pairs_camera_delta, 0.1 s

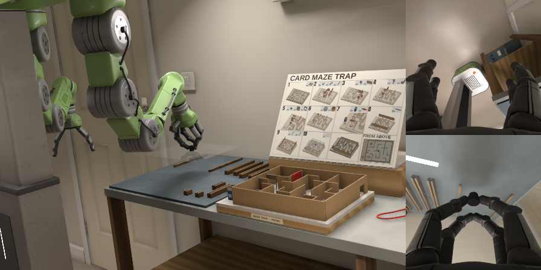R -36 30 1714, 29 79 54, -88 0 47, 16, tips 19 -15 146, 18 17 146, -18 5 146, -18 -6 146. L -519 61 1876, 10 98 18, 97 -14 21, 126, tips 18 74 147, 18 -74 147, -18 -74 147, -18 74 147. Base. Camera 462, -10 -98 -18

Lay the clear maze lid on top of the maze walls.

R: position x=+13 y=+12 z=-65 rotation rx=-0.7 ry=+0.1 rz=+0.2 grip=-15 thumb thumb_x=+0 thumb_y=+12 thumb_z=-5 index index_x=+0 index_y=-18 index_z=-7 middle middle_x=+0 middle_y=-20 middle_z=-11 ring ring_x=+0 ring_y=+20 ring_z=-10 | L: position x=+0 y=+0 z=+0 rotation rx=+0.1 ry=+0.0 rz=+0.1 | base forward=+0 left=+0 turn_left=+0.0
